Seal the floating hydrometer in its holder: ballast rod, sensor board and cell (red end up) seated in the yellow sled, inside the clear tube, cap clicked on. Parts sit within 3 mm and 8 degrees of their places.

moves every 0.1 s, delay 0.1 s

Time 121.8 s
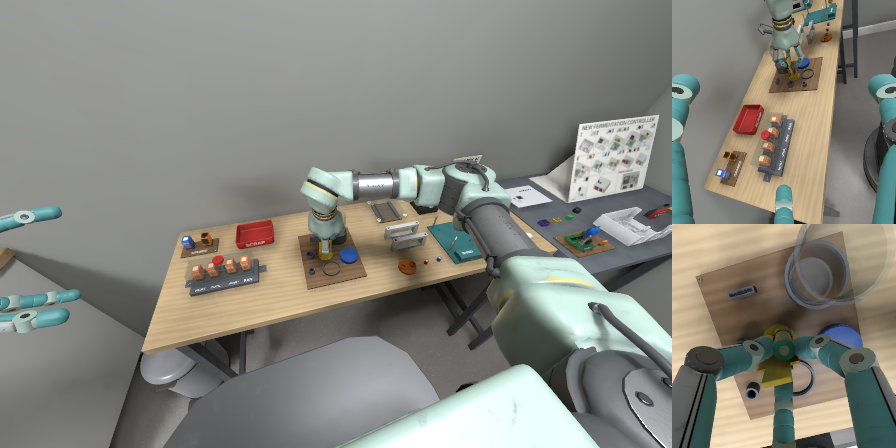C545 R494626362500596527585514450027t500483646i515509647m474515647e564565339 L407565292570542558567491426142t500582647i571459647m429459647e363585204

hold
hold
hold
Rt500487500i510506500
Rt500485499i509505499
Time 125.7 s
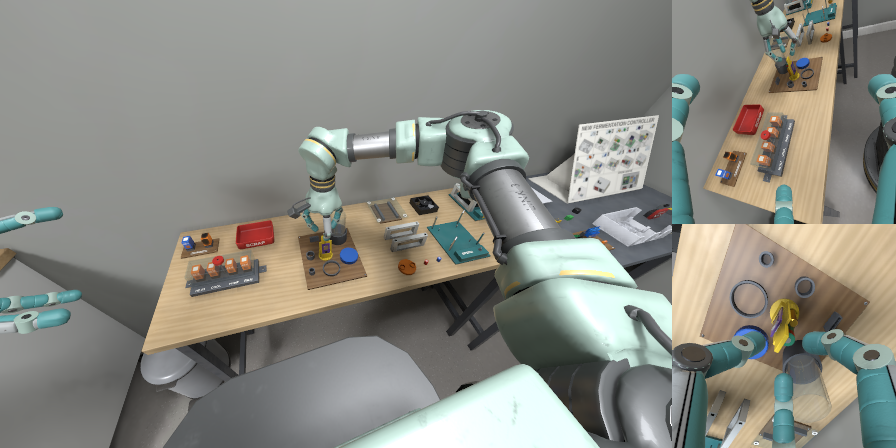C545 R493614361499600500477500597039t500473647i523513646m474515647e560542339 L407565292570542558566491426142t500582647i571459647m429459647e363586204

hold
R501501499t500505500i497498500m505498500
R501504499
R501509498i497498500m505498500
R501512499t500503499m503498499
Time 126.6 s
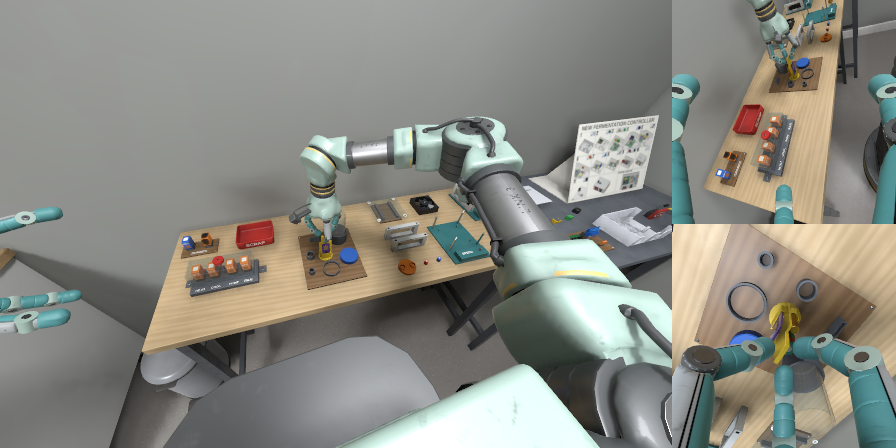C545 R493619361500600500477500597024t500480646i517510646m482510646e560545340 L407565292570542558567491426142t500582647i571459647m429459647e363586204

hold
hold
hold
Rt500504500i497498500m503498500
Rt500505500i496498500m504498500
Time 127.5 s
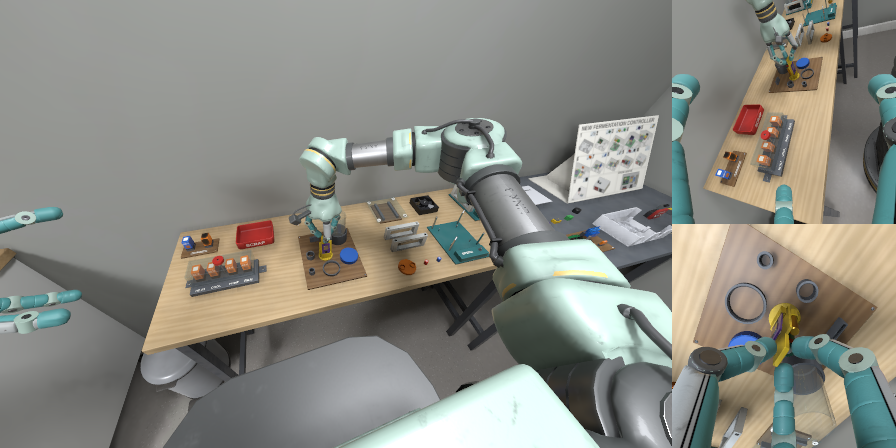C545 R493619361499600500477500597014t500486647i513507647m486508647e559545340 L407565292570542558566491426142t500582647i571459647m429459647e363586204

Rt500505500i496498500m504498500
Rt500503500i495497500m504497500
Rt500501499i498499499m501499499
Rt500511494i487492492m512492492
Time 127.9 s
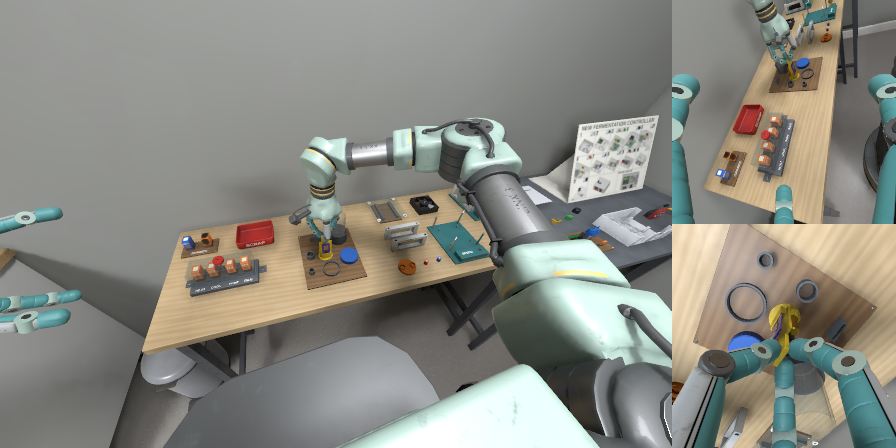C545 R493619361499600500477500597008t500488647i510507647m489507647e559545340 L407565292570542558566491426142t500582647i571459647m429459647e363586204

Rt500521487i477486482m523486482
Rt500526482i473482476m527483476
Ri477483479m524484480
Rt500525483i477482479m525484478
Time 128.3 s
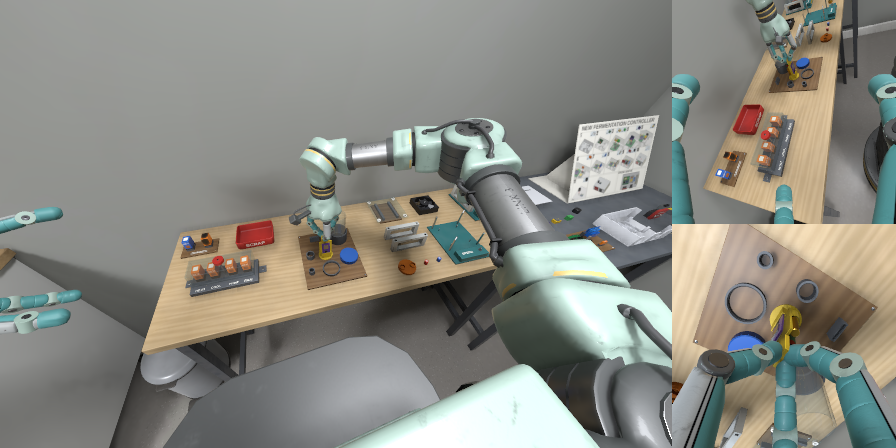C545 R493619361499600500477500597000t500491645i505505644m494505644e559545340 L407565292570542558567491426142t500582647i571459647m429459647e363586204

hold
hold
R501492499t500524484i475483477
R502484500500502500500
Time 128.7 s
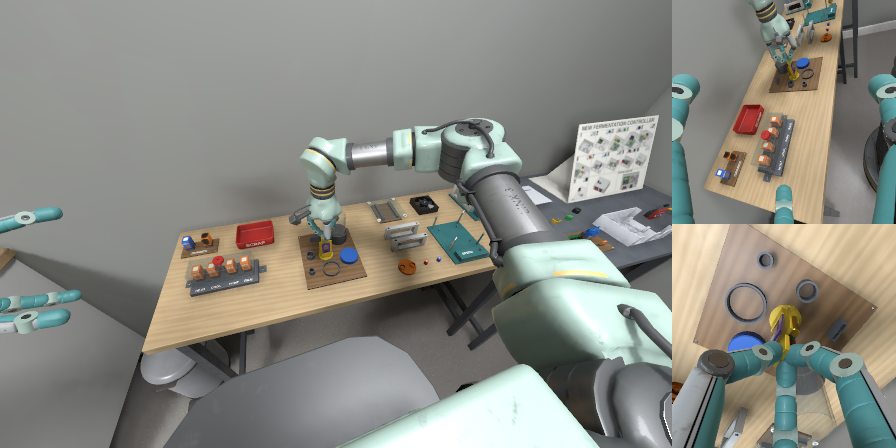C545 R493619361499600500477500597000t500491645i505505644m495506644e559545340 L407565292570542558567491426142t500582647i571459647m429459647e363586204

R502468501500509500500
R504455503500519500500
R505442506500532501500
R507438508500543501500e502473495
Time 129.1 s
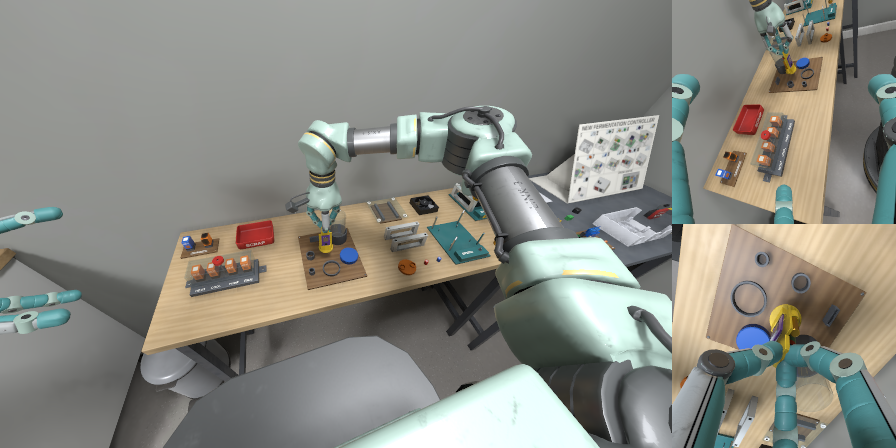C545 R493606362499600500495500600000t500491645i505506644m495506644e560538338 L407565292570542558566491426142t500582647i571459647m429459647e363586204

R507444510500551500500
R507455511500556500500
R507470511499558500500
R508481512500559500500
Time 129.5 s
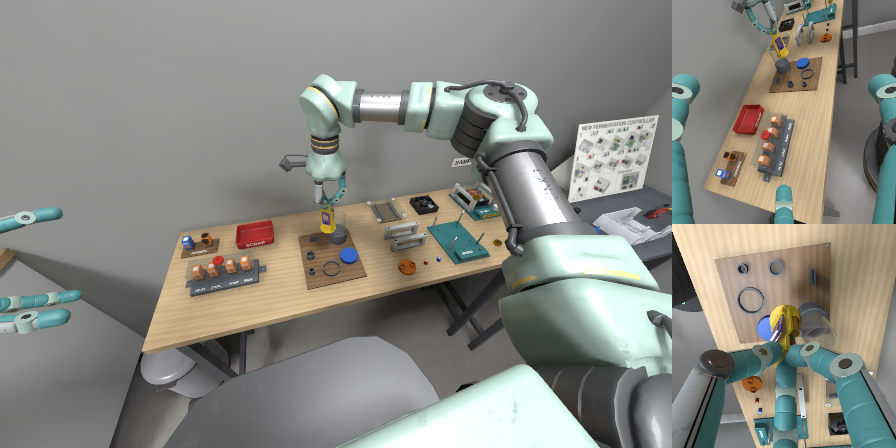C545 R495590366499600500555500584000t500491645i505506644m495506644e561531337 L407565292570542558566491426142t500582647i571459647m429459647e363586204

R508489512500559500500
R508492512500559500500
R508493512500559501500
R508493511500559501500
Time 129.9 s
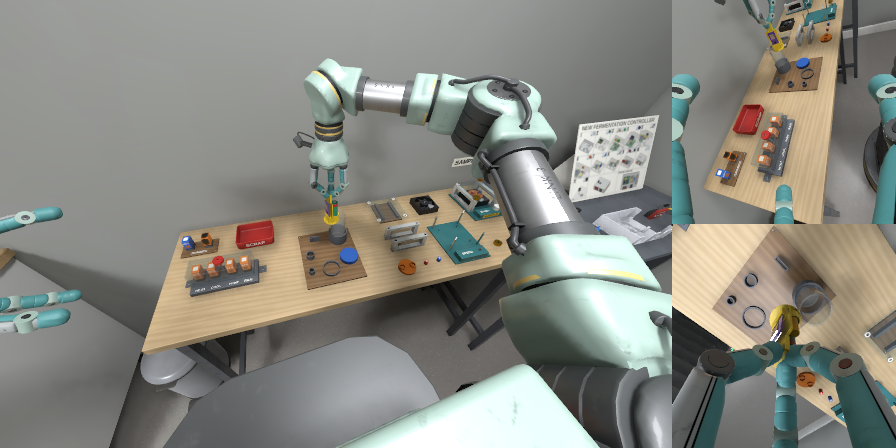C545 R497587370499600500592501538000t500491645i505506644m495506644e561531337 L407565292570542558567491426142t500582647i571459647m429459647e363586204

R508493511501559500500
R508493511500559500500e496507502
R508493512500559500500
R508493512500560500500
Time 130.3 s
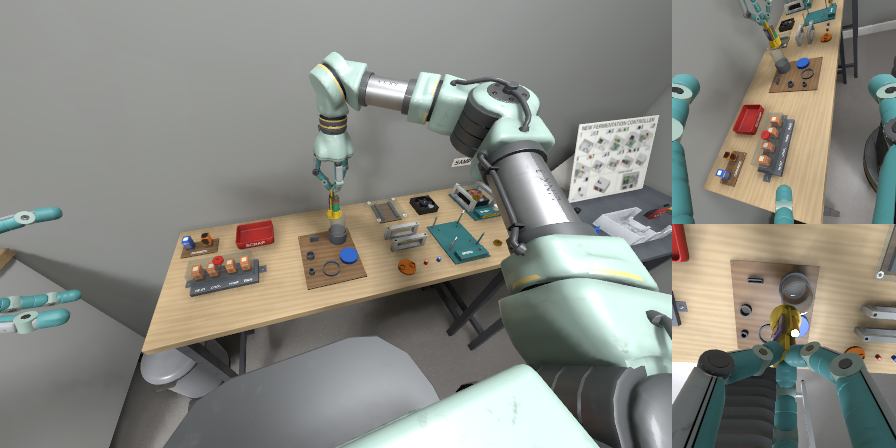C545 R500585374499600501593501463000t500491645i505506644m495506644e561533337 L407565292570542558567491426142t500582647i571459647m429459647e363586204

R508493512501559500500
R507496511501557500500
R506504509501550500500
R506512507500541500500
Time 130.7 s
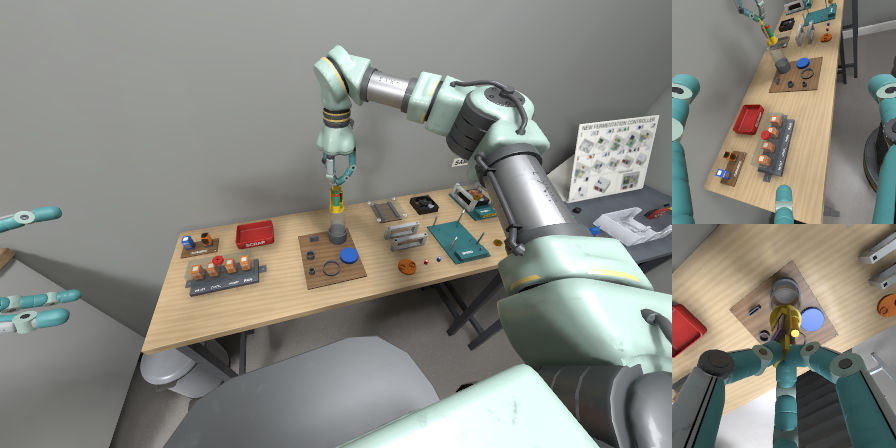C545 R502584378500600502556502417000t500491645i505506644m495506644e560533338 L407565292570542558567491426142t500582647i571459647m429459647e363585204

R504516505500527500500
R503515503500516500500
R502510501
R502504499
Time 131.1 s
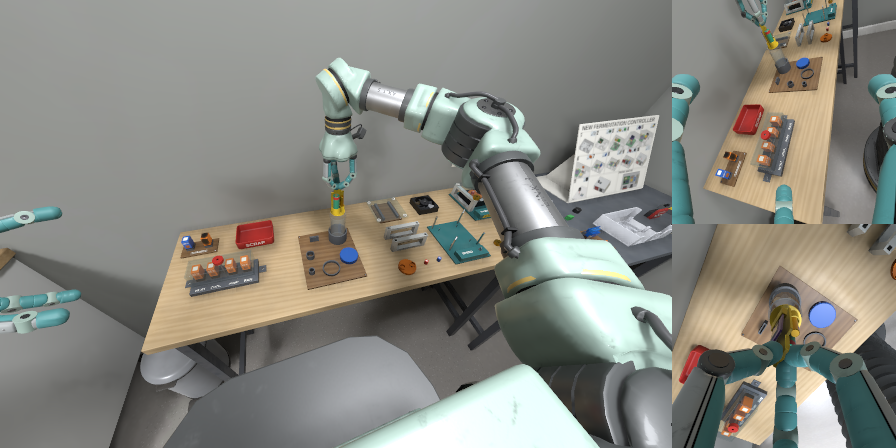C545 R503589380501600502527501404000t500491645i505506644m495506644e560537338 L407565292570542558567491426142t500582647i571459647m429459647e363586204

hold
hold
hold
R502501499
R502503500500501501500
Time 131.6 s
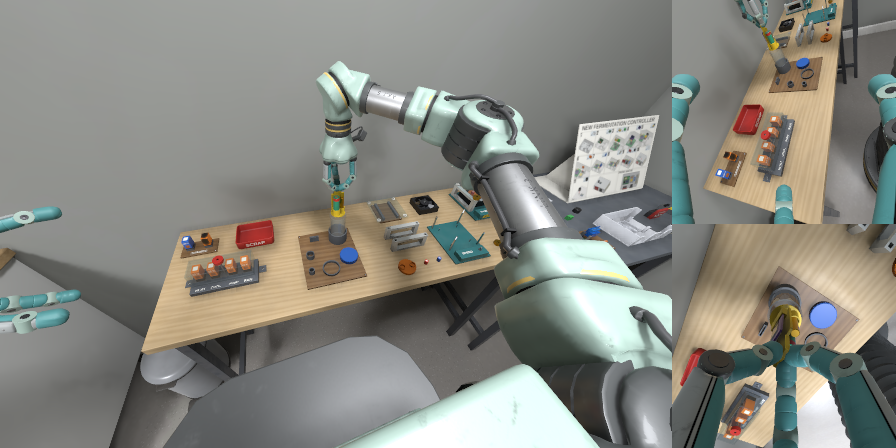C545 R503590380501600502526501404000t500491645i505506644m495506644e560538339 L407565292570542558566491426142t500582647i571459647m429459647e363586204

R502503500
R501503499
R501506499
R501511498
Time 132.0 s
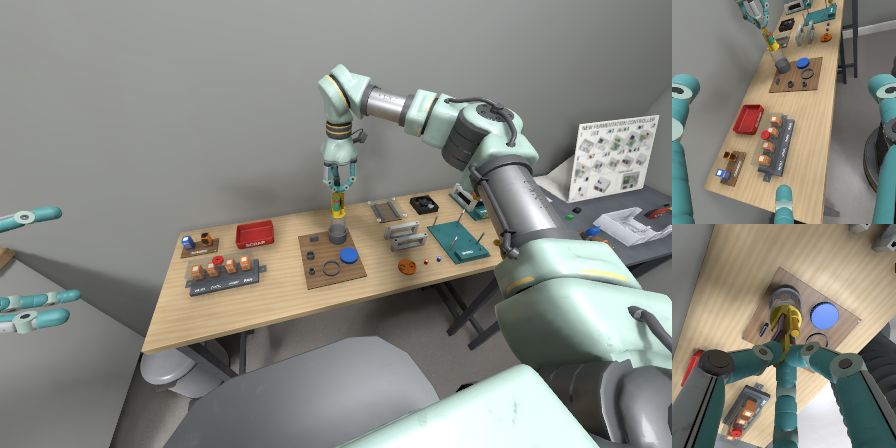C545 R503591380500600502525502403000t500491645i505506644m495506644e561540339 L407565292570542558566491426142t500582647i571459647m429459647e363586204

R501518499
R501524499
R501527499
R502529499
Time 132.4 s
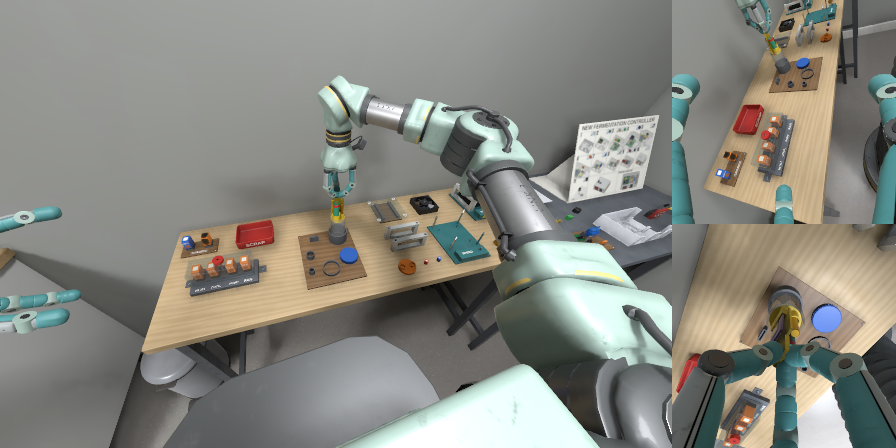C545 R503598380500600502526501403000t500491645i505506644m495506644e561545339 L407565292570542558566491426142t500582647i571459647m429459647e363586204

R502529499
R502529499
R501528499
R501527499
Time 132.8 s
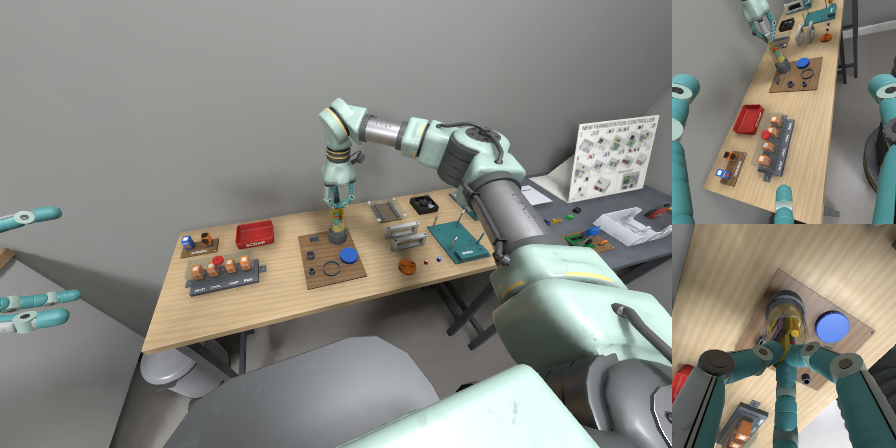C545 R503608380500600502526501403000t500491645i505506644m495506644e562551340 L407565292570542558567491426142t500582647i571459647m429459647e363586204

R501521499
R501514499
R501507499
hold
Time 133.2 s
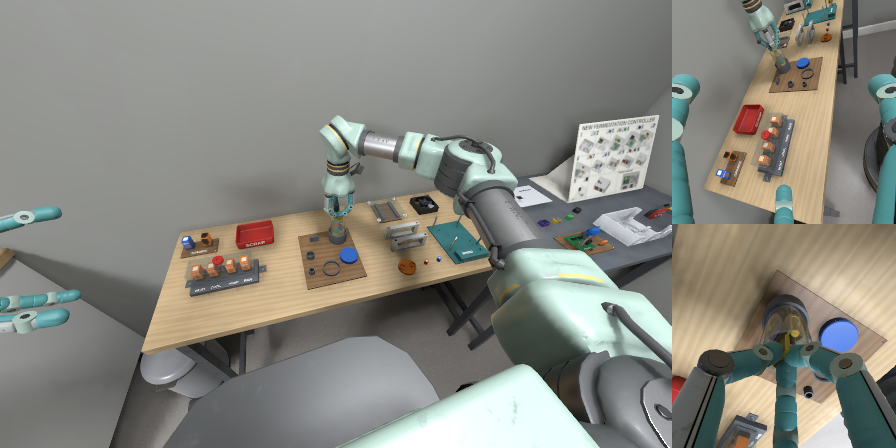C545 R503616380500600501526501403000t500491645i505506644m495506644e562555340 L407565292570542558567491426142t500582647i571459647m429459647e363586204

hold
hold
Rt500519489i480487484m519487485
R502498499t500507497i493495496m507495496
R502496499t500499500i501500500m499500500
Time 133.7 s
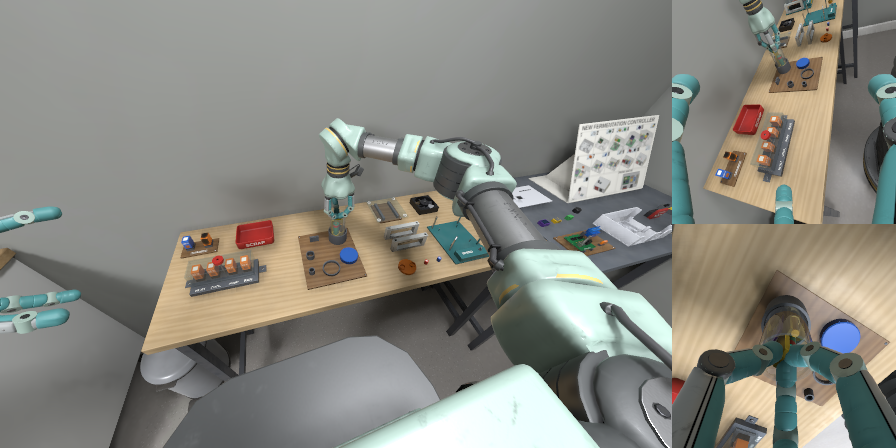C545 R503616380500600502526502403001t500490646i505506644m494506644e562555340 L407565292570542558567491426142t500582647i571459647m429459647e363586204

R502494499t500498500i502501500m499501500
R501491499t500498499i502501499m498501499
R501488499t500499499
R501486499t500498500i503501501m498501501
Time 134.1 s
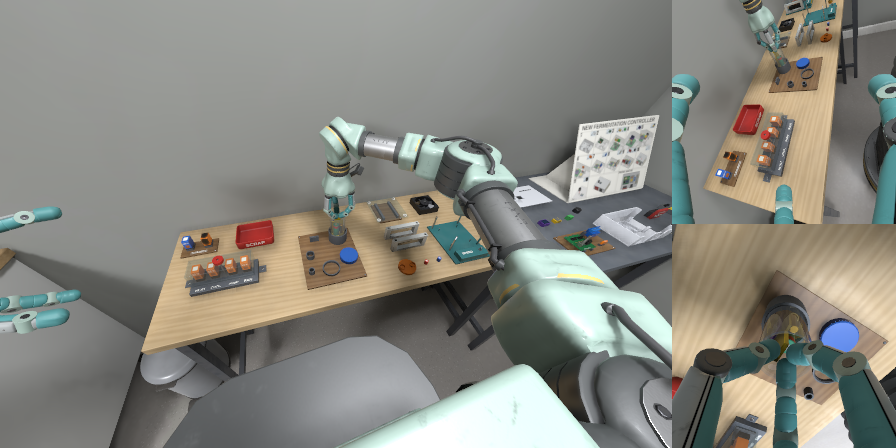C545 R503615380500600502526502403006t500487646i508507644m492507644e562554340 L407565292570542558566491426142t500582647i571459647m429459647e363586204

R501486499t500498501i504501502m496501502e498497500
R502489499t500498501i505501502m496501502
Rm496501501
Rt500499500m497500501
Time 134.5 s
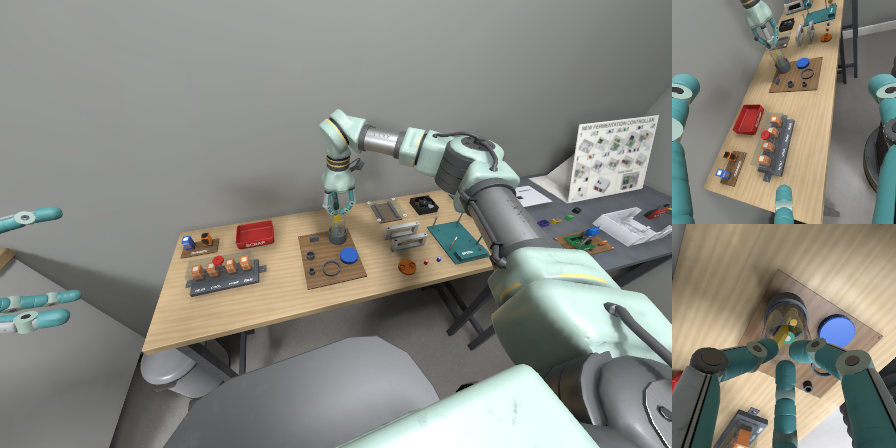C545 R503611380500600502526502403012t500485647i512508646m489508645e562553340 L407565292570542558567491426142t500582647i571459647m429459647e363586204

R501499499t500499500i502500500m498500501
hold
hold
hold
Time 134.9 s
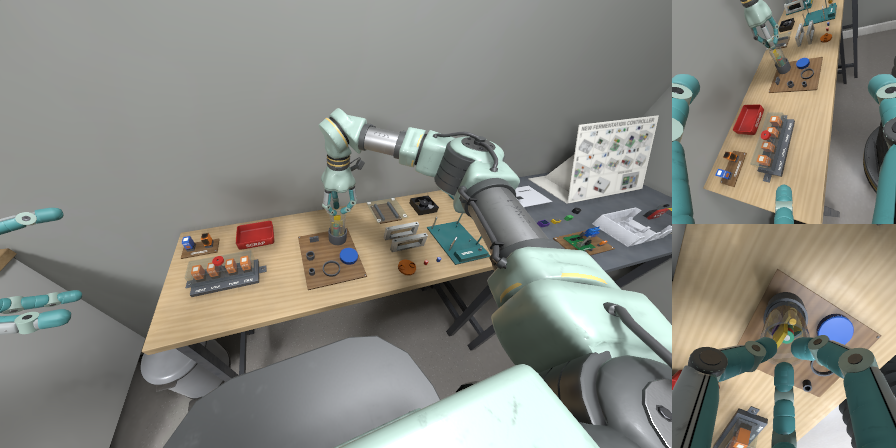C545 R503611380500600502526502403016t500484647i514508646m486508646e562553340 L407565292570542558566491426142t500582647i571459647m429459647e363586204

hold
hold
R504498494500504500500t500496500i503502500m497502500
R507497487500511500500t500488500i510506500m490506500
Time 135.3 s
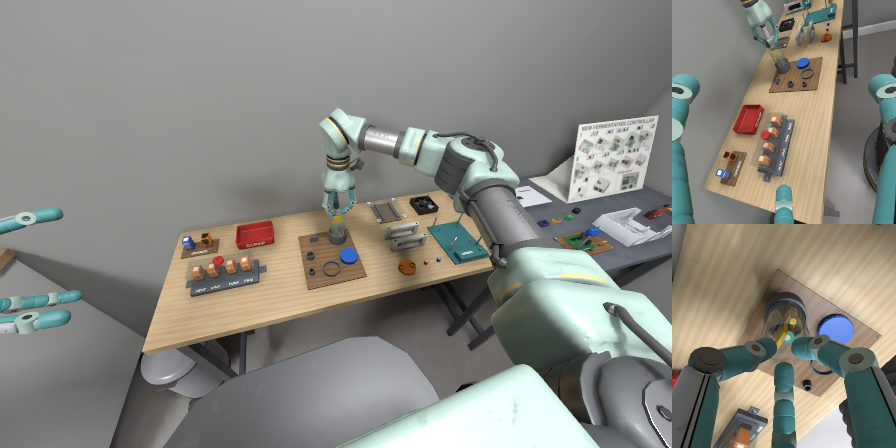C545 R503611380500600502525502403016t500484647i514508646m486508647e562553340 L407565292570542558566491426142t500582647i571459647m429459647e363586204

R512496474500522500500t500480500i517510500m483510500
R517495463500532501500t500476500i521512501m478512500
R520496455499539501500m484509500
R520499455499540501500
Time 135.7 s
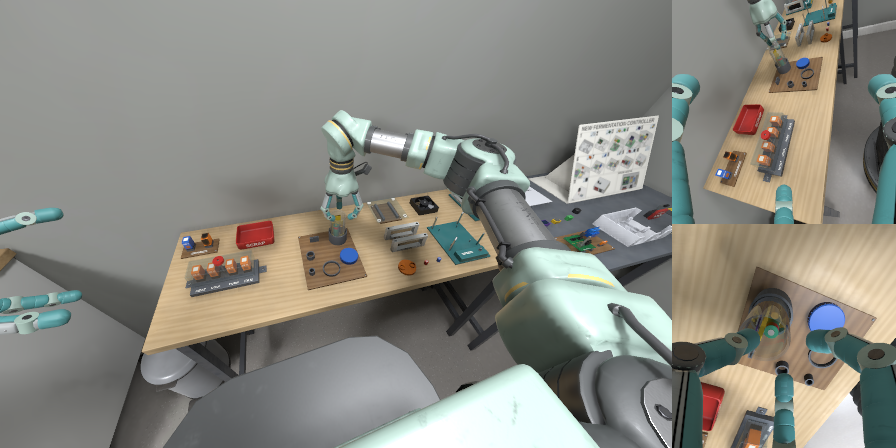C545 R506610373500600502505502400053t500464647i529517647m471517647e568554339 L407565292570542558566491426142t500582647i571459647m429459647e363586204

R516511464499532500500
R511524475499522500500
R506538487499512500500
R503547495
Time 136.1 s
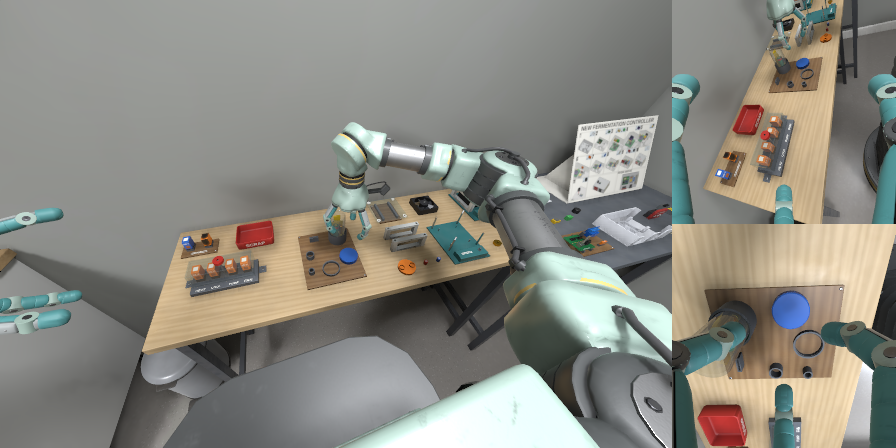C545 R511615360500600501465501406072t500455647i538522647m462522647e577562336 L407565292570542558566491426142t500582647i571459647m429459647e363586204

R501549498
R501546499
R501535499
R502524499
